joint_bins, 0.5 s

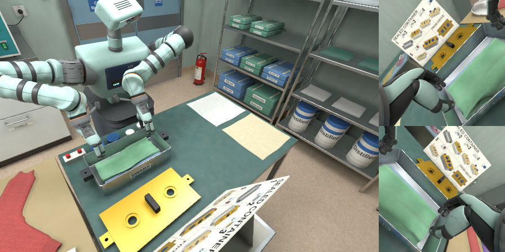R joints 118 99 -103 131 -126 68 -135, 470 -289 951, -7 0 -100, 100 0 -7, 34, tips 13 16 104, 18 63 105, 3 63 105. L joints 134 26 -101 100 107 -80 129, 469 -92 953, -7 -1 -100, -100 -1 7, 34, tips 13 -16 105, 18 -63 105, 4 -63 105. Torso joints 171. Base. Camera 1041 -382 1517, -55 52 -65, 65 76 6

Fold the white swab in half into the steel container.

132 133 133 131 127 131 127 110 128 128 128 128 128 128 128 128 128 134 130 129 130 128 125 130 109 128 128 128 128 128 128 128 128 128 128 128 128 128
